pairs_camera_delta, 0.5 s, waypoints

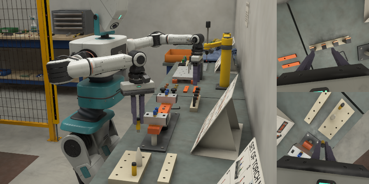R -1 118 1363, 2 96 27, -96 10 -26, 17. L 353 -62 2020, 2 96 28, -35 27 -90, 75. Base. Camera 649, -1 -96 -28

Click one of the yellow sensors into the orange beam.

R: position x=-1 y=-64 z=+154 rotation rx=+0.5 ry=-0.1 rz=+0.3 grip=-17 | L: position x=+0 y=+0 z=+0 | base forward=+0 left=+0 turn_left=+0.0
